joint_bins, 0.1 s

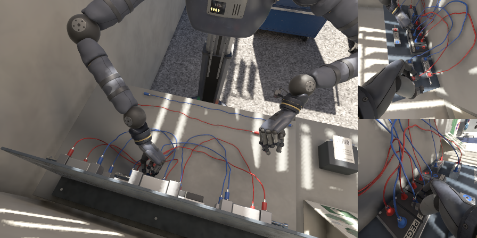R joints 74 38 -109 85 39 -18 -30, 643 -148 118, 77 -17 -62, -3 96 -29, 0, tips 17 37 124, 16 58 126, 7 45 63, -10 42 56, -22 42 51. L joints 18 68 -48 131 4 -44 0, 481 253 206, 68 35 -64, -46 89 0, 10, tips 15 -29 124, 16 -65 125, 7 -43 74, -10 -40 66, -22 -40 59. Torso joints 865. Base. Camera 780 11 848, -46 -13 -88, -24 97 -1

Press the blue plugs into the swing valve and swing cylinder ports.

129 127 126 126 130 130 127 0 128 128 128 128 128 128 128 128 128 128 128 128 128 128 128 128 128 128 128 128 128 128 28 128 128 128 128 128 128 128 128 128 128 128 128 128 128 128 128 128 128 128
